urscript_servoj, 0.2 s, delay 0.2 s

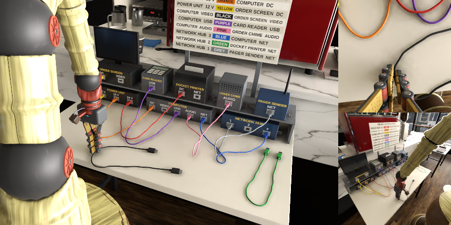R joints -48 15 36 105 0 23 29, 343 346 23, 0 0 -100, 31 -95 0, 3. Torso joints 172. Base. Camera -83 -434 682, 62 60 -51, 71 -70 3
servoj([-0.8339, 0.2652, 0.6316, 1.8376, 0.0033, 0.4021, 0.5108])
rq_move(249)
set_torso([0.172])
set_base([0.000, 0.000, 0.0000])

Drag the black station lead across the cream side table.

servoj([-0.8334, 0.2660, 0.6313, 1.8368, 0.0035, 0.4031, 0.5102])
rq_move(224)
